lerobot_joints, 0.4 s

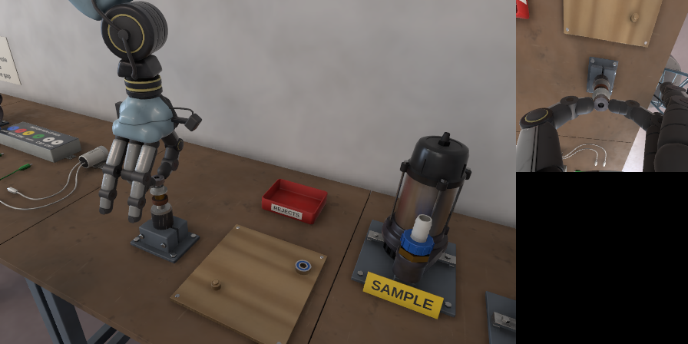R joints -41 36 -65 135 53 41 108, 490 -104 916, -1 0 -100, -99 -15 1, 21, tips 0 -24 157, 30 105 171, 0 20 159, -30 105 171. Torso joints 487. Camera 83 -557 1274, 76 42 -50, 50 -87 3
{"j1.pos": -41.2, "j2.pos": 36.0, "j3.pos": -64.8, "j4.pos": 135.0, "j5.pos": 52.8, "j6.pos": 41.4, "j7.pos": 107.9, "grip.pos": 14, "thumb_x.pos": 0.0, "thumb_y.pos": -24.5, "thumb_z.pos": 157.3, "index_x.pos": 30.3, "index_y.pos": 104.5, "index_z.pos": 171.4, "middle_x.pos": 0.0, "middle_y.pos": 19.7, "middle_z.pos": 158.8, "ring_x.pos": -30.3, "ring_y.pos": 105.5, "ring_z.pos": 171.0, "t1.pos": 487.5}

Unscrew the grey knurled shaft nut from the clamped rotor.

{"j1.pos": -32.9, "j2.pos": 28.6, "j3.pos": -53.8, "j4.pos": 135.1, "j5.pos": 42.7, "j6.pos": 34.9, "j7.pos": 70.5, "grip.pos": 4, "thumb_x.pos": 0.0, "thumb_y.pos": -15.2, "thumb_z.pos": 153.3, "index_x.pos": 30.3, "index_y.pos": 96.6, "index_z.pos": 175.4, "middle_x.pos": 0.0, "middle_y.pos": 5.6, "middle_z.pos": 152.6, "ring_x.pos": -30.3, "ring_y.pos": 96.3, "ring_z.pos": 175.1, "t1.pos": 487.4}
